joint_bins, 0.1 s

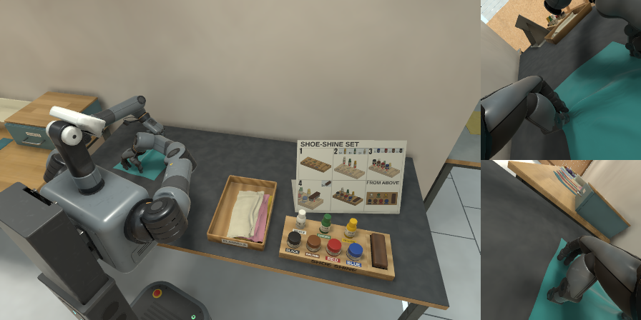R joints 91 -11 -99 41 -46 37 132, 416 357 17, 1 3 -100, -10 100 3, 61, tips 15 4 123, 27 82 125, 6 81 125, -13 40 67. L joints 54 63 -49 60 119 -79 -82, 615 370 32, 0 -3 -100, -13 99 -3, 0, tips 18 -33 122, 23 -46 123, 6 -40 121, -14 -43 56. Torso joints 584. Base. Camera -230 -667 994, 64 40 -66, 51 -86 -3

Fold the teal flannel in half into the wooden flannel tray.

129 128 127 129 128 127 130 118 128 128 128 128 127 128 128 127 128 128 128 128 128 128 128 128 128 128 128 0 128 128 128 128 128 128 128 128 128 128 128 128 128 128 128 128
